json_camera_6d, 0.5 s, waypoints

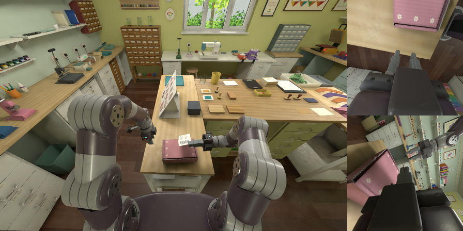R 98 166 678, -100 8 4, -9 -82 -57, 0. L -136 149 706, 7 67 74, -3 74 -67, 30. Base. Camera 740, 0 -72 -70
{"right": {"position": [0.098, 0.166, 0.678], "rotation": [0.015, 0.572, -0.820, -0.090, -0.816, -0.570], "gripper": 0.000}, "left": {"position": [-0.136, 0.149, 0.706], "rotation": [0.997, -0.024, -0.071, -0.030, 0.741, -0.671], "gripper": 0.030}, "base": [0.000, 0.000, 0.000]}

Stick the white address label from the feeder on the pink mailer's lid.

{"right": {"position": [0.097, 0.179, 0.671], "rotation": [0.029, 0.572, -0.820, -0.100, -0.815, -0.571], "gripper": 0.000}, "left": {"position": [-0.136, 0.149, 0.705], "rotation": [0.997, -0.025, -0.071, -0.029, 0.740, -0.671], "gripper": 0.030}, "base": [0.000, 0.000, 0.000]}
